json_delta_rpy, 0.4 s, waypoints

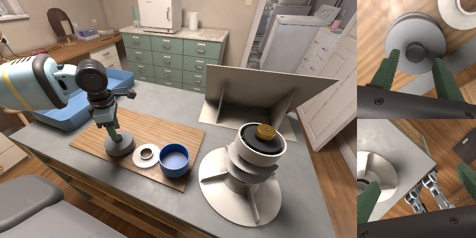R 439 -332 308, 0 0 -100, -57 -82 0, 110. L 442 373 100, -1 0 -100, -81 -59 1, 48. Base. Head 23 42. Camera 206 32 474, 69 28 -67, 38 -92 0

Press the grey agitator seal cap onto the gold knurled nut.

{"right": {"position": {"x": 0.2, "y": 0.2, "z": 0.0}}, "left": {"position": {"x": -1.1, "y": 3.0, "z": -34.5}, "rotation": {"roll": 0.0, "pitch": 0.0, "yaw": -0.1}}, "base": {"forward": -0.1, "left": 0.1, "turn_left": 0.0}}
